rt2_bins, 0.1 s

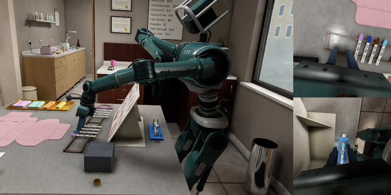R 245 -69 215, 7 -24 -97, -95 -30 0, 29. L 628 174 98, 27 -3 -96, -10 -100 0, 28. Base. Camera 375 1177 547, -6 -96 -28, -100 4 5

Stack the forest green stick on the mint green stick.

0 137 117 144 128 127 143 189 128 128 128 128 128 128 189 128 128 128
